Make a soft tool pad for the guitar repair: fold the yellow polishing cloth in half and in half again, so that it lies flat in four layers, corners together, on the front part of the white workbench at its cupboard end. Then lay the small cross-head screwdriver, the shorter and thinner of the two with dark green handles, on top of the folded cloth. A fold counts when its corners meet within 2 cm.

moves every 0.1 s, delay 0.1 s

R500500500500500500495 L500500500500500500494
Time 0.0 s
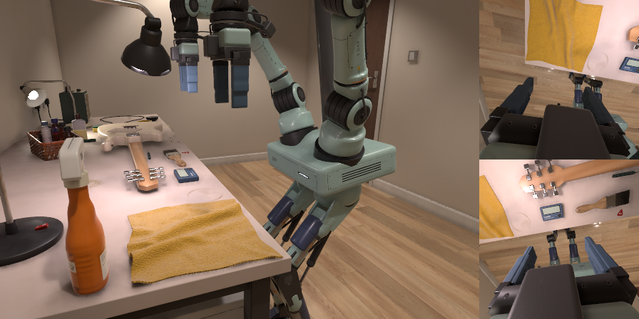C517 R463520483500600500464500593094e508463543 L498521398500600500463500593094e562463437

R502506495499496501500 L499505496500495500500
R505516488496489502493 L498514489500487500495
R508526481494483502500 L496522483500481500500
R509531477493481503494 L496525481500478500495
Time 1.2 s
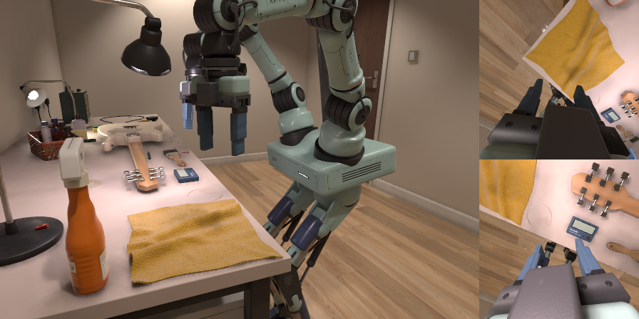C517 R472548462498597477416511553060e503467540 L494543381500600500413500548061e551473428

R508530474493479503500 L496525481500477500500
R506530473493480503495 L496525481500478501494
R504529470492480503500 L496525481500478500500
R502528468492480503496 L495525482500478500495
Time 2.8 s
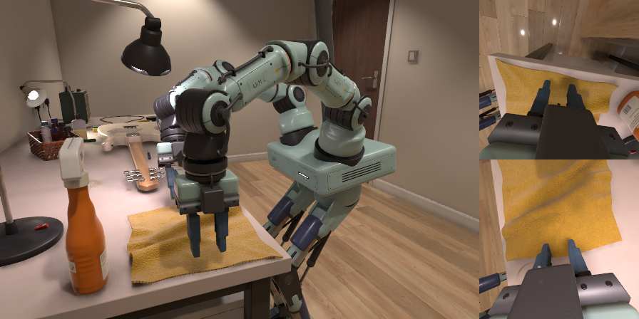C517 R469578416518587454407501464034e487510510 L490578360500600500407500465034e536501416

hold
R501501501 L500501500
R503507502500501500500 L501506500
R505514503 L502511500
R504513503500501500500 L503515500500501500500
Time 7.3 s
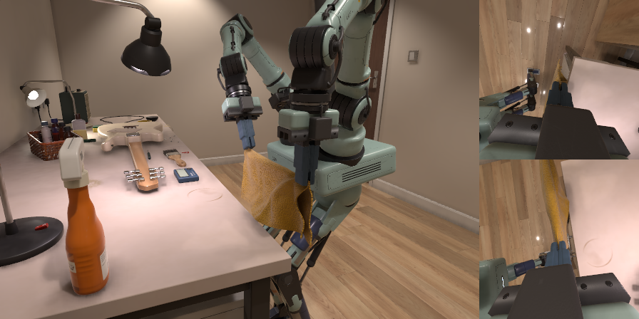C517 R509553439518587454407500463003e500472535 L533555379499600500407499462004e571462435

hold
R500511500 L499511500
R499523499 L498523499500500499500
R493535497501500499500 L493535497
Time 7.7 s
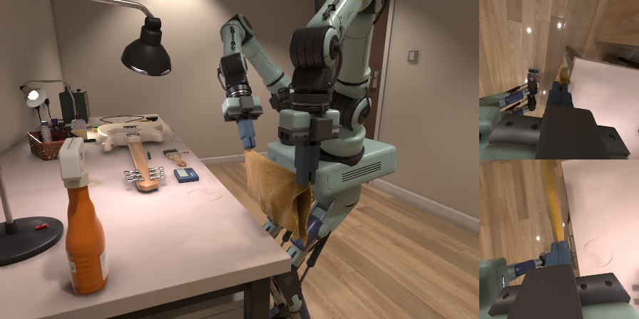C517 R509555439518587454407500463003e499473534 L533557379499600500407499462004e569463433

R484539494501500498500 L485538493501500498500
R472535490501500497500 L472535489501500498500
R462529485501500497500 L462528485501500497500
R455523482501500497500 L455523483501500497500
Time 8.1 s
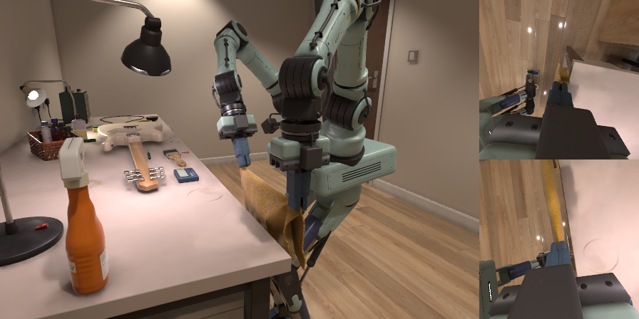C517 R502568437521587455407502462003e492482528 L526570376502600501407502462004e559471426

R454521482501500497500 L454521482501500496500
R457519484501500497500 L457520484
R462518486 L461518485500500498500
R466516487501500498500 L466515487500500499500
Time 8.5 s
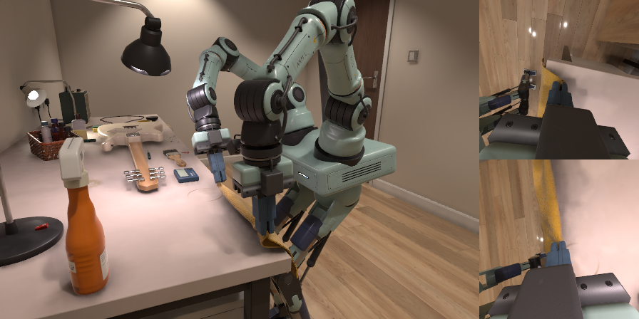C517 R487575430524587456408507462003e485496523 L511577370506600503408507462004e546484420

R467515487 L467514487501500499500
R465512486 L465513486
R463511485500500499500 L463512485500500499500
R465508486 L465508486
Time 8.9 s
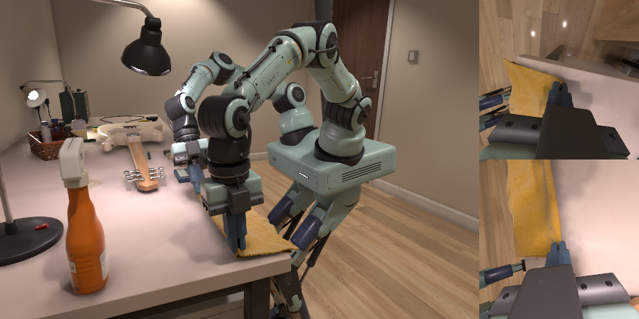C517 R474580425526586457408508462003e483508517 L498582365508600504408508463004e537499417

R471506488500501500517 L471505489500500500516
R482502492 L482503493
R492502496
R498500499 L498500498
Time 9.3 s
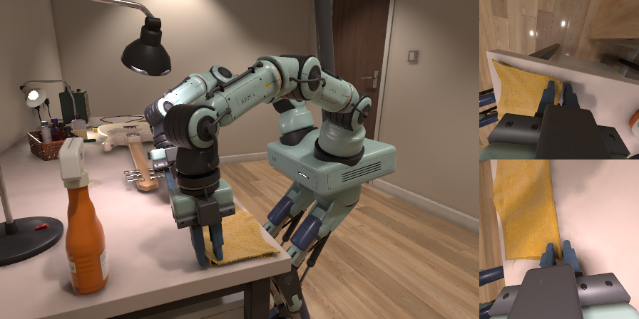C517 R465582421526586457408509463020e484515511 L489584362508600504408509462020e532511415

hold
hold
hold
R499491502 L500496500
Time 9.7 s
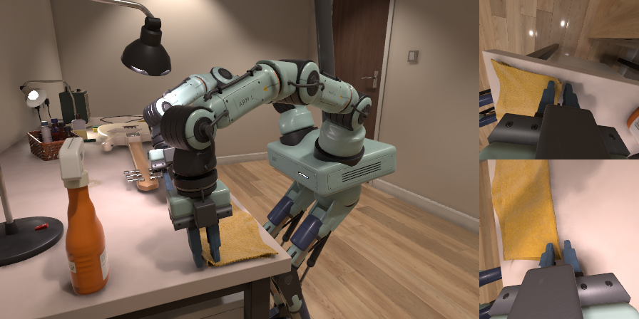C517 R465582421525586457408509463020e484515511 L489584361508600504408509463020e532511415

R501482503500500500496 L500491500
R513479495499500501500 L500487500
R530483485499499501496 L501487500499500500494
R544491475499499502500 L505490504499500502500
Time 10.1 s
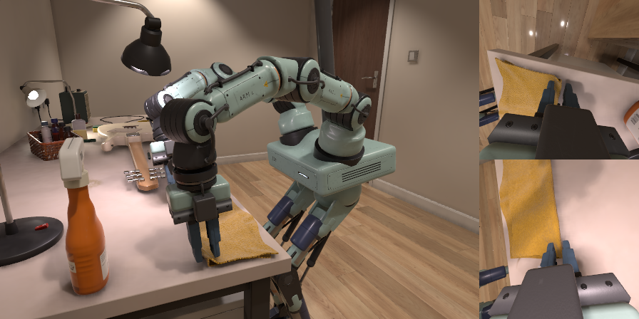C517 R469576420525586456408508463012e485510512 L489580361508600503408508462013e532509416

R550496471499500502497 L509492507498500504496
R552501470499500503500 L513493511498500505500
R552501470499500503500 L513494512498501505497
R553501469499500503500 L510501509499500504500
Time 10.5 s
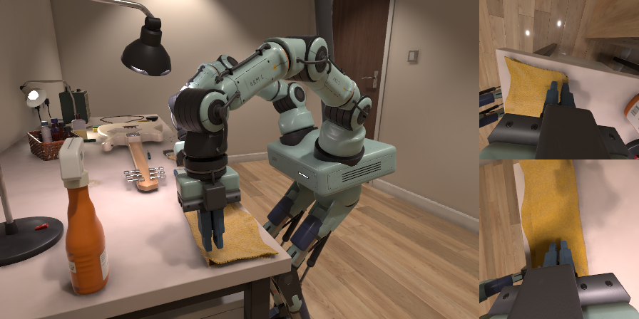C517 R487576410522587455408504462008e492505506 L492578365503600501407503463002e537496418

R553501469499500502497 L506508505499500502497
R553502469499500502500 L503513503500500501500
R549504471499500502500 L502514502
R536511478499500502500 L501512501500500501500
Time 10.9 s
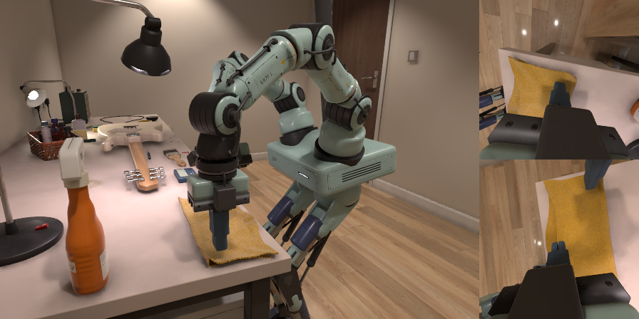C517 R506576399520587454407501462001e502504497 L494581366500600500407500463000e539493418

R521521488 L501509500
R507522495 L500507500
R502518498 L499506500
L496504499
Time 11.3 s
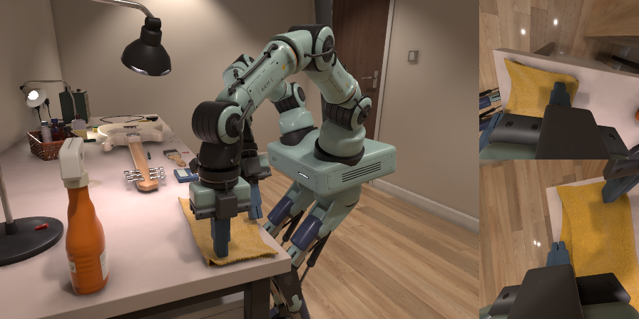C517 R511583395519587454407500462001e505508493 L494584366500600500407500463000e538494418

R500504500 L493502497
R500503501 L491501496
L490501496
L493501497
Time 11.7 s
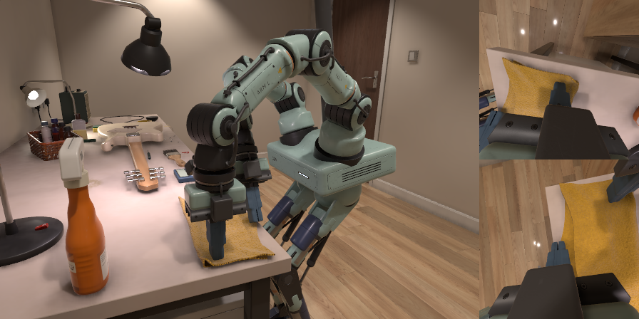C517 R511583395519586453407500462001e505508493 L492584365500600500407500463000e537497418

hold
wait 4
L499500499
L498500499
L496500498
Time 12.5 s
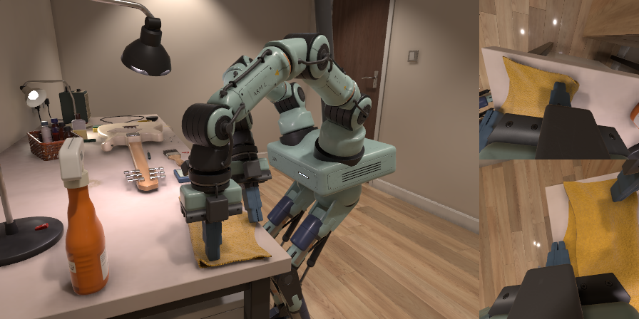C517 R511583395519586453407500462001e505508493 L491584365500600500407500463000e536498417

L496500498
hold
hold
hold
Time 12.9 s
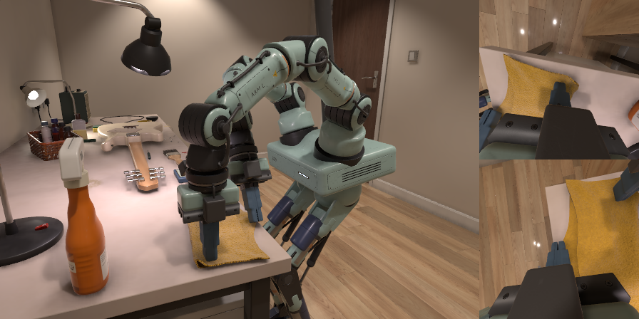C517 R511583395519586453407500462001e505508493 L490584364500600500407500463000e536499417

L498501500
L496500500
L494500500
L494500500
hold
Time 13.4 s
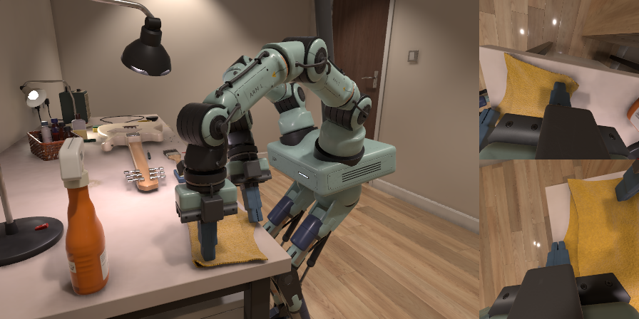C517 R511583395519586453407500462001e505508493 L488584364500600500407500463000e535500417

hold
hold
R499493503 L500491500
R496483508501500500507 L500482501500499500511
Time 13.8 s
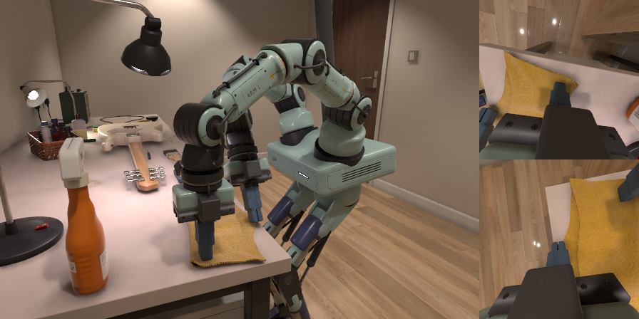C517 R511583396519587454407500462001e505507493 L488584364500600500407500463000e535500417

R489475518 L500474507500494500500
R481474530500500500507 L501475515500489500518
R471480541 L501482521500484500500e507475511
R466487548500500500509 L501490524500481500514e507477511
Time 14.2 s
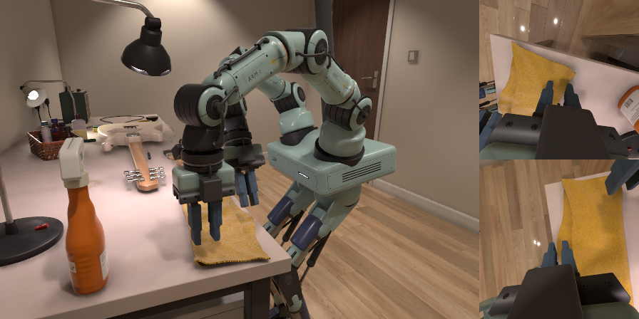C517 R505574405519587454407500462013e500498502 L488575368500600500412499452024e536493421

R463493552 L501497525500479500500
R462494553500500500508 L501498526500479500513
R461494553 L502499526500479500500
R462494553500500500508 L502499526500479500514
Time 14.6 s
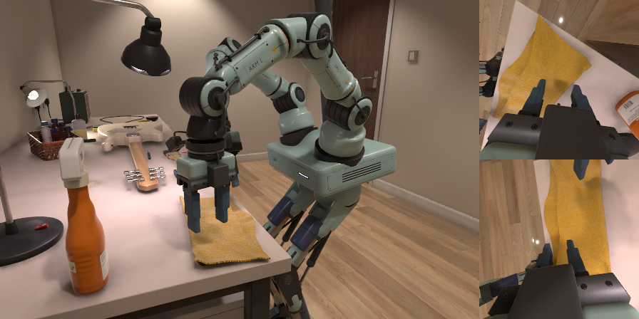C517 R491572423518586453407499463030e491491519 L488574378500600500427499431051e538486425

R462495553 L501499526500479500500
R463494552501500500506e483495547 L501499526501479500513
R464495549e485497543 L501499526501479500500
R468495543e489498537 L501500526500479500512
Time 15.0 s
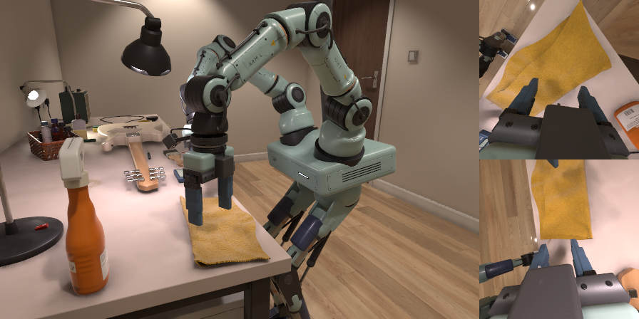C517 R478570442518587454407500463044e484489535 L489574387500600500448500415078e539480430

R479497528e495498523 L501506524500480500500
R491499513e498499511 L501514522500482499500
Re500500502 L501522514500488499500
L500526507
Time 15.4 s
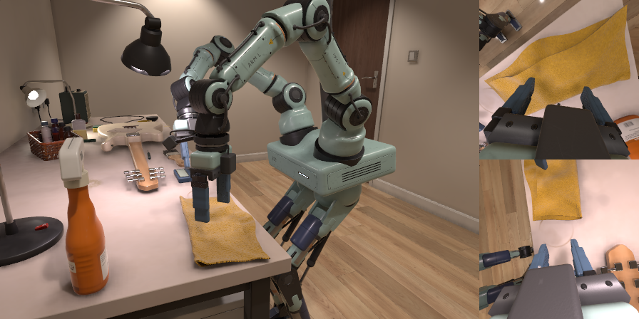C517 R473569449518587454407500463044e483488541 L489578395500600500468500405090e538478433

L500523502
R500500500 L501517500
L500509500
hold
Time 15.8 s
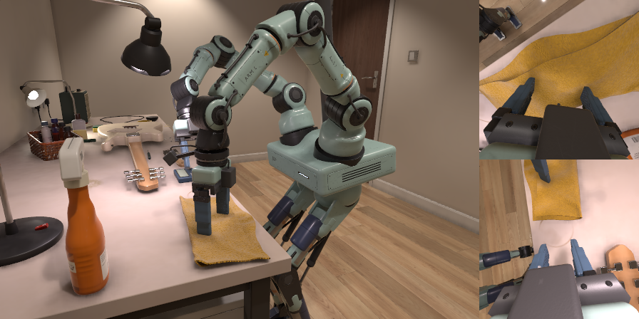C517 R473569449518587454407500463044e483488541 L489584395500600500469500405090e535481433

hold
L497501501500505500500
L493501502500511500500
L491502503500517500500
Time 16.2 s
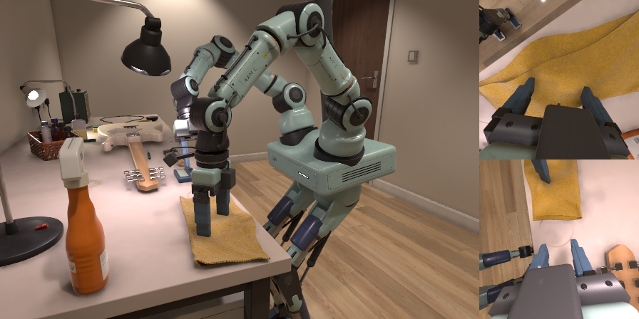C517 R473569449518587454407500463044e483488541 L488584395500600500464500407090e535481432

L491502504500520500500
L492501503500522500500
L492501503500523500500
L492502503500523500500
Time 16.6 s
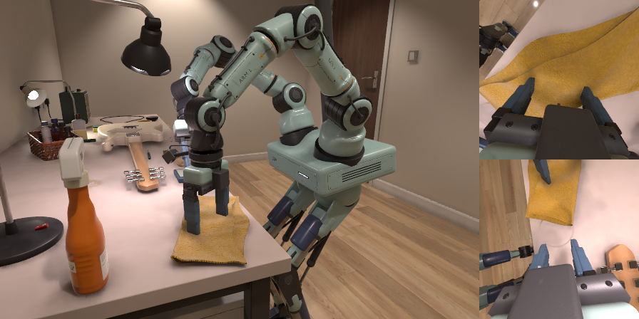C517 R473569449518587454407500463044e483488541 L485584397500600500442500419090e534482432

L492502503500523500500
L493502502500523500500
L493501502500523500500
L493501502500523500500
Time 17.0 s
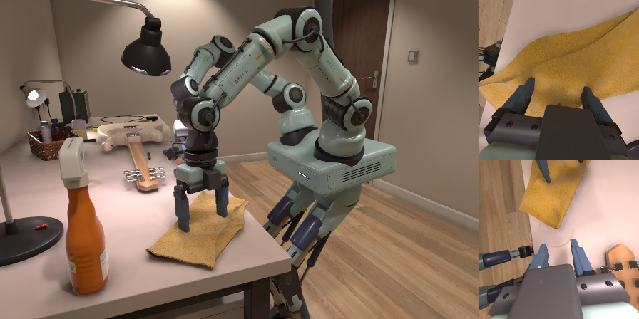C517 R473569449518587454407500463044e483488541 L482584398500600500422500438090e534483431

L493502503500523500500
L492502503501522500500
L492501502500522500500
L493501502500523500500
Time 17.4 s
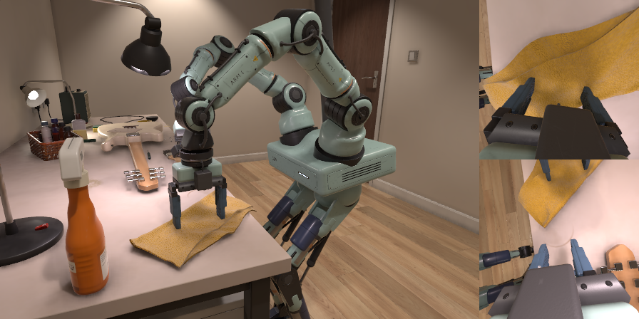C517 R473569449518587454407500463044e483488541 L480584398500600500408500461090e533485430

L493502503500523500500
L493502503500523500500
L492502503500523500500
L493502503500523500500
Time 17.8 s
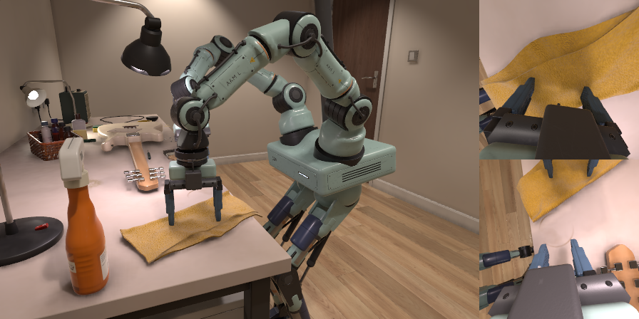C517 R473569449518587454407500463044e483488541 L477585400500600500401500488090e533486430

L493501502500523500500
L493501502500523500500
R499500498 L493500502500522500500
R498501491 L495493502501515500500
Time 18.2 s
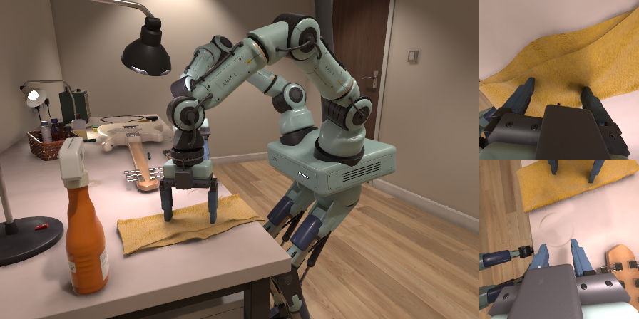C517 R473569449518587454407500463044e483488541 L475584400500600499401500515090e532487429

R495501481 L498485500501506500494
R493502471 L500480495500495500500
R491503463 L503481491500487500494
R490504459 L504488489500482500500
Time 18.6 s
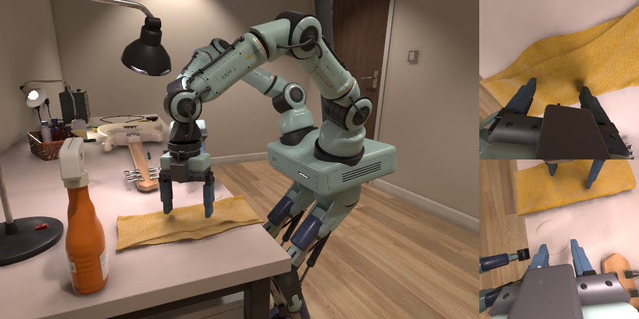C517 R470570440518587454407500463044e482493533 L475579399500600500401500514077e534485429

R491505456 L505494488500481500494
R493506455 L505497487500480500500
R496507456 L505498487500480500494
R500509458499500500500 L505499487500480500500
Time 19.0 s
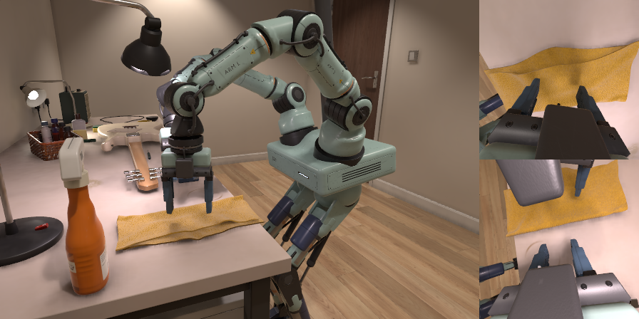C517 R468572424519587454407500463044e484503519 L476577395500600500401500490065e534485429

R503511462 L505500488500480500494
R506512469 L504500489500481500500
R506510477 L504500490500483500494
R505506487 L503500494500489500500
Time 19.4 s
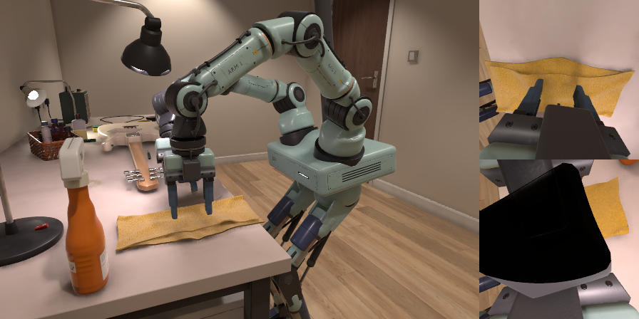C517 R470576412519587454407500462044e489512507 L478577391500600500406500467053e534486428

R502502494 L502499497500495500494
hold
R499500500500500500500 L500500500500500500496
R500500500
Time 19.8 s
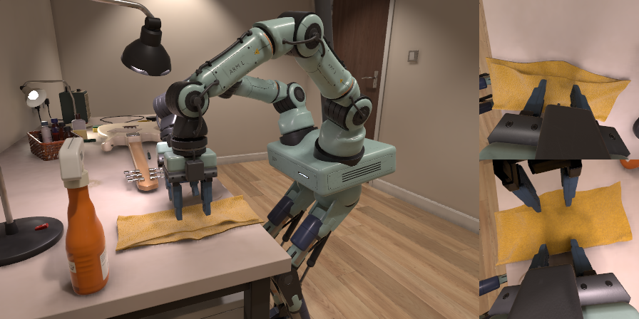C517 R470576411519587454407500463044e489513506 L478577390500600500407500462043e534486428

hold
R501500499 L500501500
R500505498499499500500 L500506499500499500500
R500511496498498499500 L501513499500498500500
R500516495498497499500 L501518498500497500500
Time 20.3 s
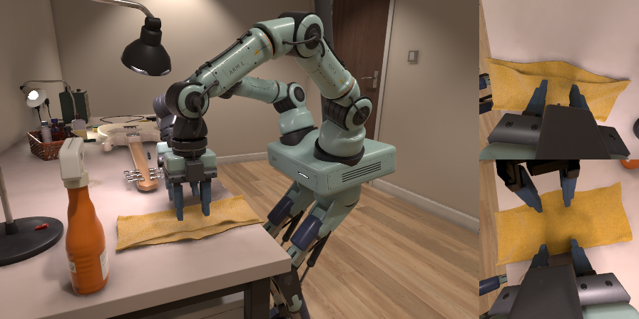C517 R470577410519586453408500462044e490515505 L478578390500600500408500462043e534487428

R500516495498497499500 L501519499500497500500
R500514497 L501515499
R500511499 L501512500
L500506500
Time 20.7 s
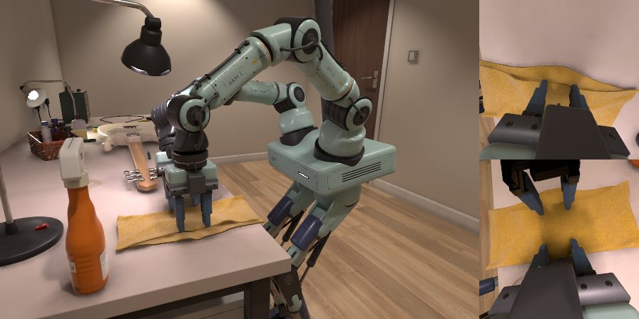C517 R470582409522585452409500459044e490519503 L479584389500600500409500459043e532489427

R500503500
hold
R500502500500500500494 L500503500500500500494
R500502500
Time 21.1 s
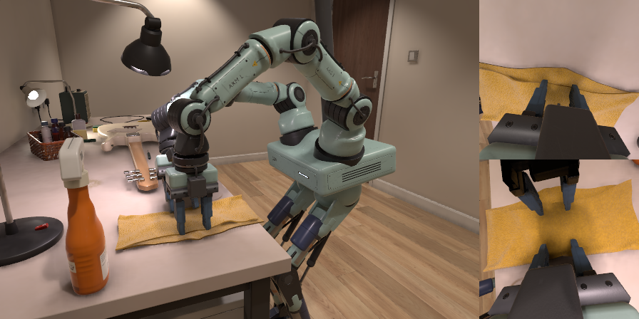C517 R470583409521585452409500459043e490520503 L479584389500600500409500459043e532489427

R500502500500500500494
L500503500500500499494
R500502500500500500494
L500503500500500500494
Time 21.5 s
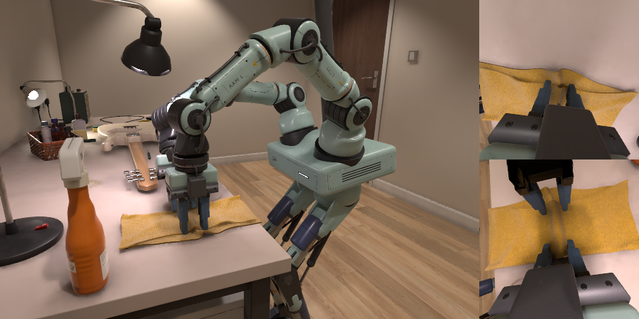C517 R470583409521585451409500459026e489519504 L479585389500600500409500459032e532490427

R500502500500500500494 L500503500500500500500
L500502500500500500494
R500502500501500499494
L500503500500500500494
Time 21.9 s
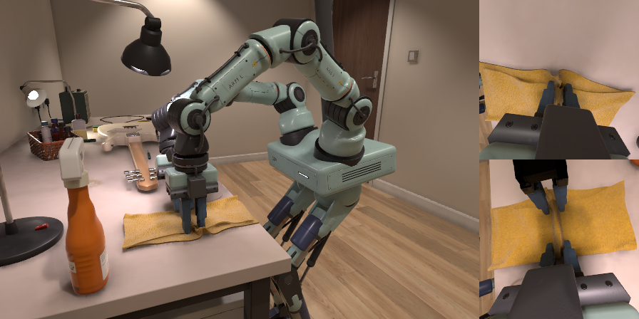C517 R470583409521585451409499459014e489519504 L479584389500600500409500459020e532489427

R501502500501500500495
L501503500500500500495
R500503500500500500497
L501503500500500499497
